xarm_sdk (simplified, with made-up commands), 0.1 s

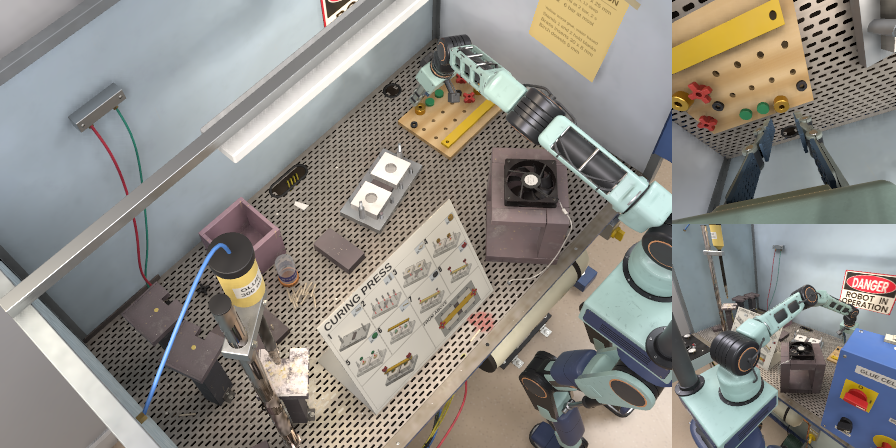R 802 -122 92, 39 -3 -92, 8 100 0, 37. Base. Camera -115 907 1746, 42 -30 -86, -70 -71 -9
arm.set_servo_cartesian([802.5, -121.9, 91.9, 179.8, 23.1, 175.4])
arm.set_gripper_position(225)
base.move(0.0, 0.0, 0.0)

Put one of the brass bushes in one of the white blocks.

arm.set_servo_cartesian([802.5, -121.9, 88.9, 179.9, 23.2, 175.6])
base.move(-0.1, 0.0, 0.0)
